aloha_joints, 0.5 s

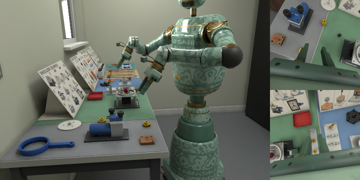R joints 45 55 -39 129 79 -116 -79, 480 -291 1020, 56 -10 -82, -19 -98 -1, 23. L joints 65 62 -71 124 68 -84 -97, 498 254 984, 57 -6 -82, -10 -99 0, 39. Torso joints 359. Base. Camera 821 1164 1268, -29 -92 -28, -95 31 -3
[1.141, 1.076, -1.242, 2.169, 1.196, -1.471, -1.687, 0.35, 0.777, 0.967, -0.683, 2.256, 1.373, -2.032, -1.382, 0.21, 0.359, 0.000, 0.000, 0.000]

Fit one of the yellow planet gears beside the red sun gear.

[0.969, 1.150, -1.289, 2.103, 0.982, -1.318, -1.619, 0.35, 0.710, 1.112, -0.588, 2.244, 1.384, -1.912, -1.462, 0.21, 0.359, 0.000, 0.000, 0.000]
